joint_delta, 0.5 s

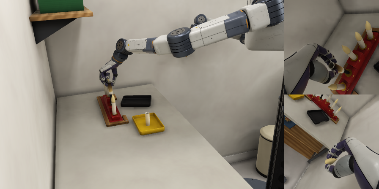R joints 1 49 8 113 68 -77 -23, 465 -356 219, 0 0 -100, 80 60 0, 11, tips 15 34 124, 24 60 124, 6 60 125, -10 43 56, -22 41 51. L joints 71 17 -78 46 50 -51 41, 778 166 179, 0 0 -100, -100 -5 0, 12, tips 15 -34 123, 24 -63 125, 6 -61 125, -10 -40 59, -21 -40 54. Torso joints 878. Base. Camera 201 1369 648, 30 -88 -38, -95 -30 -5

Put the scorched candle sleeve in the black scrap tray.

R500500500501500500500489t501510497i499495498m500495498r500500500l501499501 L513510508522504475499488t501489496i498508498m500504498r499498497l500498497 B500500500
